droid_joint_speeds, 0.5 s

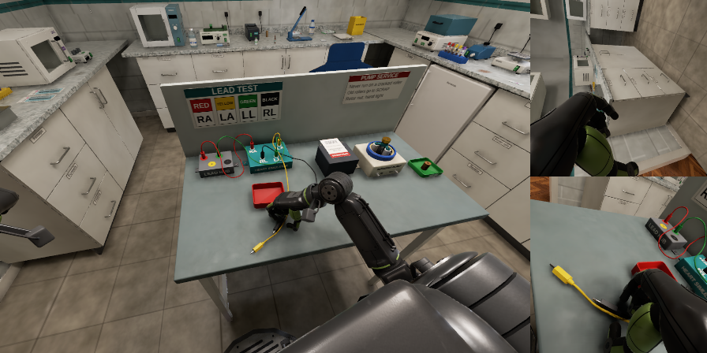R joints -1 27 5 124 52 -86 -9, 376 -222 8, -9 17 -98, 86 51 0, 19, tips 16 22 106, 17 70 108, 7 44 73, -10 41 65, -21 39 59. L joints 79 65 -76 118 -146 86 -159, 516 374 202, 18 68 -71, -97 25 0, 47, tips 15 -4 123, 15 -89 124, 6 -43 74, -10 -40 66, -22 -39 59. Torso joints 446. Base. Camera 95 -34 557, 63 -30 -71, -42 -91 0

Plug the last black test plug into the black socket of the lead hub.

[0.01, 0.00, -0.01, 0.00, 0.00, 0.00, 0.00, 0.85, 0.000, -0.002, 0.000, -0.001, 0.000, -0.001, 0.000, 0.000, 0.005, 0.000, 0.000, 0.005, -0.002, 0.000, 0.004, 0.00, 0.00, 0.00, 0.00, 0.00, 0.00, 0.00, 0.51, 0.000, 0.000, 0.000, 0.000, 0.000, 0.000, 0.000, 0.000, 0.000, 0.000, 0.000, 0.000, 0.000, 0.000, 0.000, 0.000, 0.000, 0.000, 0.000]
